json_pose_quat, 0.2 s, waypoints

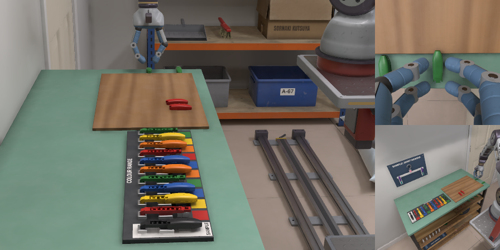R 767 -327 46, -1 17 -98, 100 2 0, 20, tips 18 -18 147, 18 18 146, -18 18 146, -18 -18 147. Base. Camera 798 1325 511, -8 -92 -38, -100 8 2
{"arm": {"position": [0.767, -0.327, 0.046], "rotation": [0.063, -0.696, -0.713, -0.060], "gripper": 0.020, "thumb": [0.018, -0.018, 0.147], "index": [0.018, 0.018, 0.146], "middle": [-0.018, 0.018, 0.146], "ring": [-0.018, -0.018, 0.147]}, "base": [0.000, 0.000, 0.000]}

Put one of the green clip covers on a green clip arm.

{"arm": {"position": [0.767, -0.327, 0.026], "rotation": [0.041, -0.702, -0.710, -0.043], "gripper": 0.021, "thumb": [0.018, -0.019, 0.147], "middle": [-0.018, 0.019, 0.146], "ring": [-0.018, -0.019, 0.147]}, "base": [0.000, -0.001, 0.000]}
